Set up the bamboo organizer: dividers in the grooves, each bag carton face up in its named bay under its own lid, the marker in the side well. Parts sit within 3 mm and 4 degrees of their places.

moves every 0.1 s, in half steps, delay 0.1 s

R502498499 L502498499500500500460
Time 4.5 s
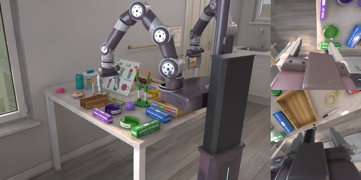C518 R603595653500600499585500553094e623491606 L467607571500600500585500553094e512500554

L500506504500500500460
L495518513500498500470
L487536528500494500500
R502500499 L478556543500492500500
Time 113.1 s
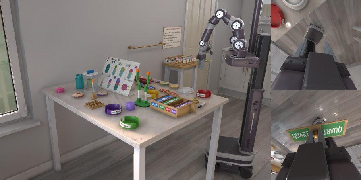C518 R676626890499600499586501551017e700508871 L645625787499600501495499600058e671505774

B561491519
B555492517
B550493515
B544493514
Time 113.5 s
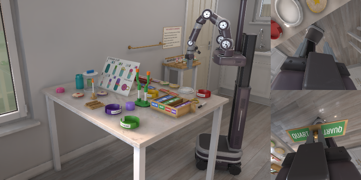C518 R646627897500600499583501556017e674508879 L622625792500600501490499599058e649505780

B535494511
B526496508
B517498505
B508499502
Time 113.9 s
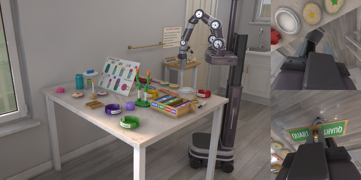C518 R630627900500600499581501558017e660508882 L609625794500600501487499599058e638505783

B508502499
B519507495
B534512492
B545516490
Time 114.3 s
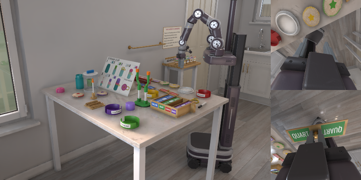C518 R629626899499600499582501558017e657508882 L607624794499600501487499599058e634505783

B551517489
B550517489
B543515490
B532511492
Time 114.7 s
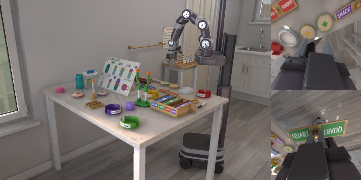C518 R606627898500600499583500555017e637508880 L581625794500600501490499600058e611505782

B517506496
hold
hold
hold
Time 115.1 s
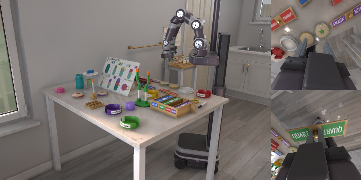C518 R600626898500600499584501554017e629508879 L573625794499600501492499600058e602505782

hold
hold
hold
hold
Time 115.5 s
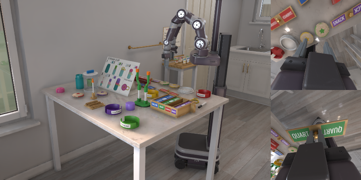C518 R600626899500600499584501554017e629508880 L573625795500600501492499600058e602505782

hold
hold
hold
B504502499
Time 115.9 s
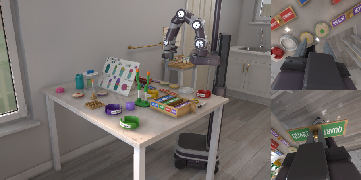C518 R600626898499600499584501554017e629508880 L573625795499600501492499600058e602505782

B516506497
B529511494
B535514492
B533513493
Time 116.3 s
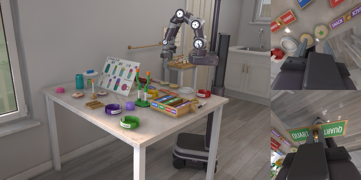C518 R594626898499600499585501553017e619508879 L565624795499600501493499600058e590505781

B520508496
hold
hold
hold
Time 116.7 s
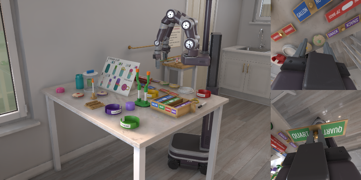C518 R583627897501600500585500552017e614508878 L554626794501600501494499600058e585505781

hold
hold
hold
hold
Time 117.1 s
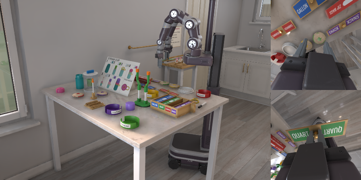C518 R587626898499600499585501552017e614508878 L557625795499600501494499600058e585505781

hold
hold
L504498500
L489506505500506500500
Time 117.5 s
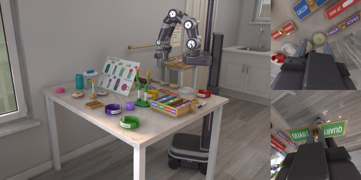C518 R586626898499600499585501552017e614508878 L557625795499600501494499600058e585505781

L477514513500514500500
L465526523500524500500
L454532533500532500500
L448536536500534500500
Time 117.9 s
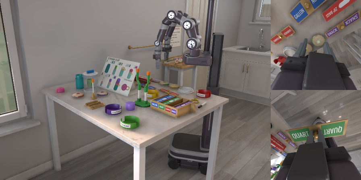C518 R586626898500600499585501552017e614508878 L550629799500600500507500600058e579511785

L447536538501536502500
L447536538501536502500
L446536536501536502500
L445538537501536502500
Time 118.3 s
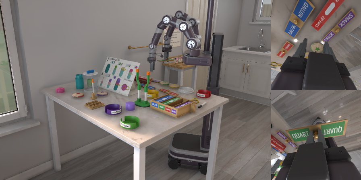C518 R586626898499600499585501552017e614508878 L538637807500600500533500594058e570522791

L446536536501536502500
L447536538503536501500
L449536537503536501500
L455530532501530502500
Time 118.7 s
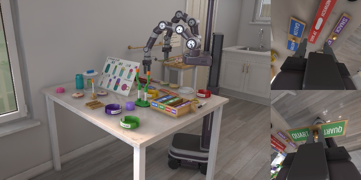C518 R586626898500600499585501552017e614508878 L528644814501600500555500584058e565532795

L463524524501524502500
L476514516501516502500
L488506508501508502500
L495500504501504502500
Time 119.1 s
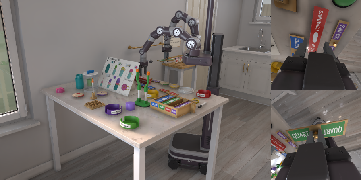C518 R586626898500600499585501552017e614508878 L519650820500600500569500572058e561542798

L500500500
hold
hold
hold
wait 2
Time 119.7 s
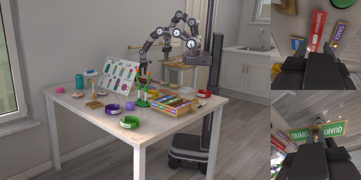C518 R586626898500600499585501552017e614508878 L519651820500600500570500571058e561542798

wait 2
L499508498
L496520497
L496530495
L498532496
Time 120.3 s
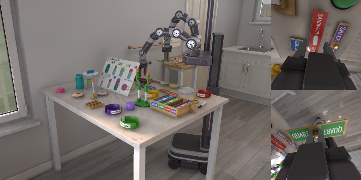C518 R586626898500600499585501552017e614508878 L518655820500600500570500571058e560546798

L501524497
L502512499
L502504499
hold
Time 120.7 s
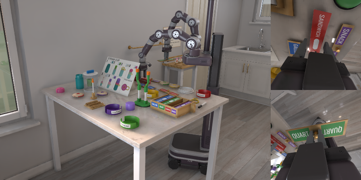C518 R586626898500600499585501552017e614508878 L518658820500600500570500571058e559549798

hold
L501498497500498500480
hold
hold
hold
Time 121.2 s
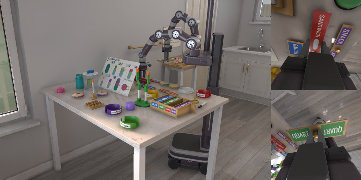C518 R586626898500600499585501552017e614508878 L518659820500600500570500572041e559550798

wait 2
L504484498
L504464498
L502436495
L505416487500498500500
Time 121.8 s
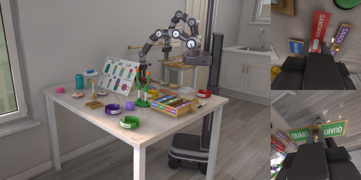C518 R586626898500600499585501552017e614508878 L518655820500600500570500572041e560547798

L519418460500490500500
L532438432500482500500
L539464410500478500500
L545482399499476498500
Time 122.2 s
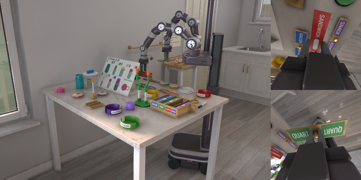C518 R586626898500600499585501552017e614508878 L521640812499600500565500576041e564531792

L547492398499474498500
L546494396499474498500
L547494398499474498500
L549494397497474499500
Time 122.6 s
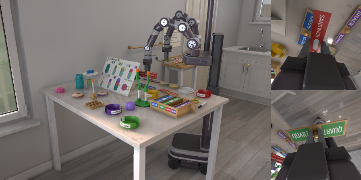C518 R586626898500600499585501552017e614508878 L532637789500600501548499588041e568520777

L548496395498474501500
L547496398500474500500
L547494398499474498500
L546494401497474499500
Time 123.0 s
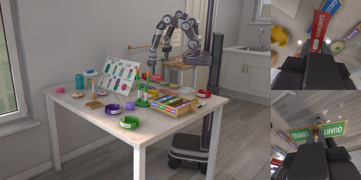C518 R586626898500600499585501552017e614508878 L541637770499600501532499595041e570516767

L548496400497474499500
L547496398499472498500
L545496399499474498500
L544496397497474499500
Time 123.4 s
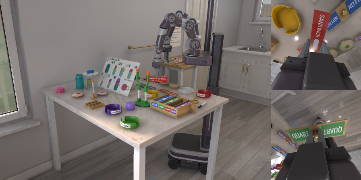C518 R586626898500600499585501552017e614508878 L551636748499600501513499599041e574513752

L538496393497474499500
L534496393497474499500
L530494391498474501500
L526494392500474500500
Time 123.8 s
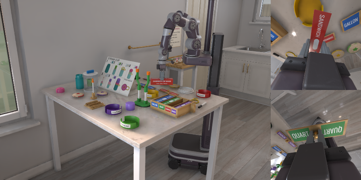C518 R586626898500600499585501552017e614508878 L560635723499600501491499600041e581513734

L526496392499474498500
L526496391497474499500
L525496393497474499500
L525494393497474499500
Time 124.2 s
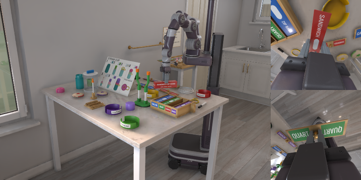C518 R586626898500600499585501552017e614508878 L565635700499600501472499596041e587516721

L526494391497474499500
L526496391497474499500
L526496391498474501500
L526496391498474501500
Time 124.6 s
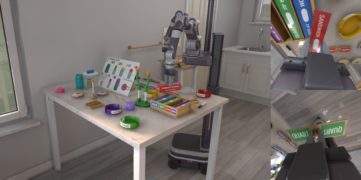C518 R586626898500600499585501552017e614508878 L570634680500600501457499590041e591519712

L524494391497474499500
L525496393497474499500
L525498398498474501500
L524504405498476501500
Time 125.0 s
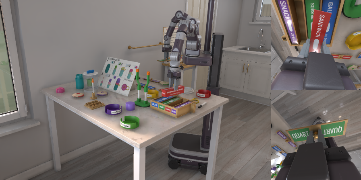C518 R586626897500600499585501552017e614508878 L575633657500600500440499580041e596527701

L518516432497484499500
L512526459497490499500
L505522482
L502514495
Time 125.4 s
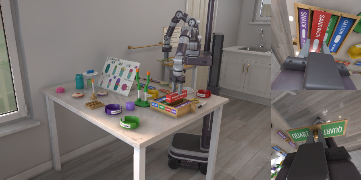C518 R586626897500600500585501552017e614508878 L579637642500600500430500572041e598538694

hold
hold
hold
hold
L502498504
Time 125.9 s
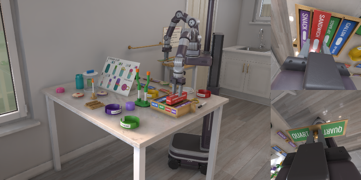C518 R586626897500600500585501552017e614508878 L579639641500600500430500572041e598540693

hold
L502498504
hold
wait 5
L508502503502498499500
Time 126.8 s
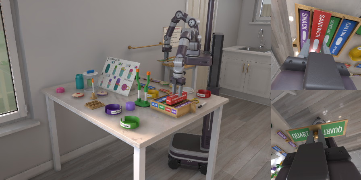C518 R586626897500600500585501552017e614508878 L579639641500600500430500572041e598540693

L515510504503498496500
L512526503
L507538501
L503542501
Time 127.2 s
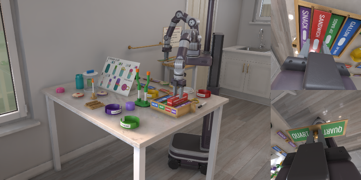C518 R586626897500600499585501552017e614508878 L581645642502600501430500571041e598544691

L501538502
L501526502
L501514502
hold
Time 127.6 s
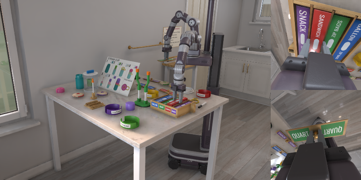C518 R586626897500600500585501552017e614508878 L580652642502600501430500571041e597549690

hold
hold
L503498501500500500508
hold
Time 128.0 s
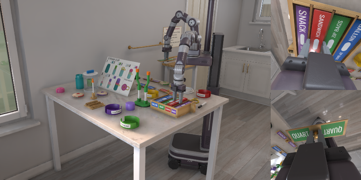C518 R586626897500600500585501552017e614508878 L580652642502600501430500571041e597549690

hold
hold
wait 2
L502484504
L500470509500498500500
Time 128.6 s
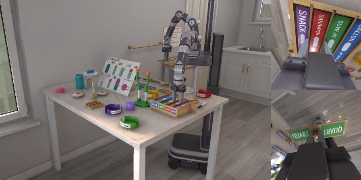C518 R586626897500600500585501552017e614508878 L580652642502600501430500571049e597549690

L488468536500488500500
L477474568500478500500
L469484590500472500500
L466494600500470500500
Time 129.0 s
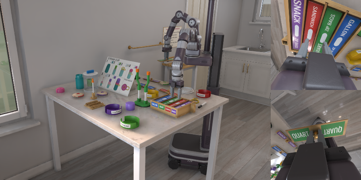C518 R586626897500600500585501552017e614508878 L577646651501600501422501562049e596541694

L464498601500470500500
L465500603500468500489
L464500601500468500500
L466500600501468502500
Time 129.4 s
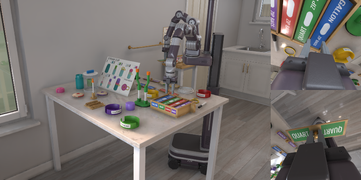C518 R586626897500600500585501552017e614508878 L568646673502600500410501543038e589532704

L465498603501468502500
L466498600500468500500
L466500602502468499500
L466500600503468501500
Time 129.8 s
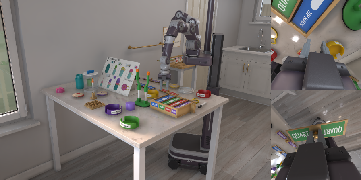C518 R586626898500600500585501552017e614508878 L559646697502600500402502517038e579526718

L466500600501468502500
L466500600501468502500
L464500601501468502500
L464500601501468502500
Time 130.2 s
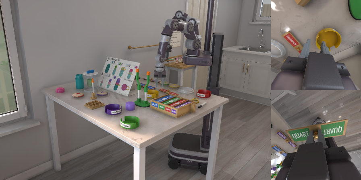C518 R586626898500600500585501552017e614508878 L552647716501600500400501496038e574525728

L466500600500468500500
L466500600500468500500
L464500601501468502500
L464500601503468501500
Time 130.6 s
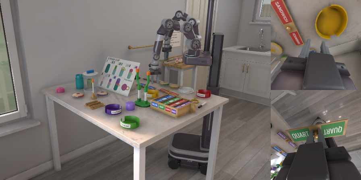C518 R586626898500600500585501552017e614508878 L543647740501600499405501470038e566525747

L464500601503468501500
L464502601501468502500
L464502601501468502500
L465500599501468502500
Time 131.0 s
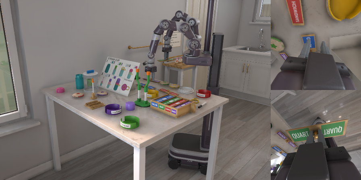C518 R586626898500600500585501552017e614508878 L535647759501600499413500451038e563526759

R502498499 L466502596501470502500
L469510588503474501500
L476520562503480501500
L488528535503488501500
